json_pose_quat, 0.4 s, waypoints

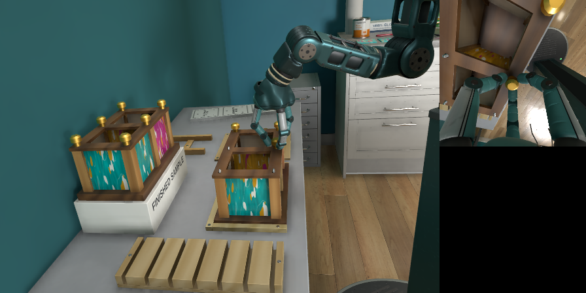R 177 327 156, 0 -1 -100, -64 -77 1, 23, tips 0 -20 153, 16 9 152, -17 10 152. Base. Camera -560 735 525, 86 -30 -40, -37 -92 -11
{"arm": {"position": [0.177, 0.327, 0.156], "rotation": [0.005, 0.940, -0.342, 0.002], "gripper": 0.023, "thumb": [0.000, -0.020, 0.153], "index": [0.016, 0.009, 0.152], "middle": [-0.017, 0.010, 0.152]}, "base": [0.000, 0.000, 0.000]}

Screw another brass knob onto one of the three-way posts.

{"arm": {"position": [0.176, 0.328, 0.156], "rotation": [0.003, 0.827, -0.562, 0.000], "gripper": 0.004, "thumb": [0.000, -0.008, 0.147], "index": [0.003, 0.001, 0.144], "middle": [-0.004, 0.002, 0.145]}}
